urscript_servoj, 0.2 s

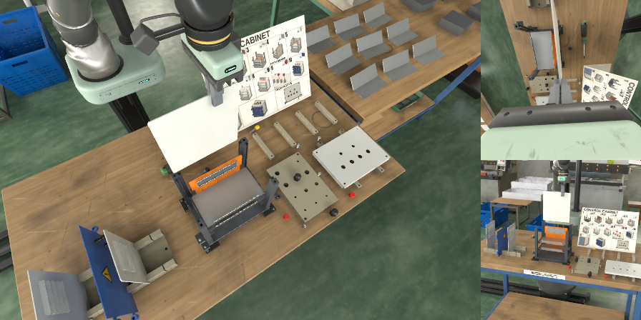R joints -11 43 17 37 -12 101 110, 644 187 416, 0 0 -100, -100 -3 0, 1. Torso joints 593. Base. Camera 933 60 750, -40 26 -88, 52 86 2
servoj([-0.1946, 0.7561, 0.3008, 0.6425, -0.2073, 1.7658, 1.9135])
rq_move(252)
set_torso([0.593])
set_base([0.000, 0.000, 0.0000])

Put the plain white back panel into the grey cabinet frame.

servoj([-0.2199, 0.7826, 0.2928, 0.5939, -0.2146, 1.7810, 1.9360])
rq_move(255)
set_base([0.000, 0.000, -0.0001])
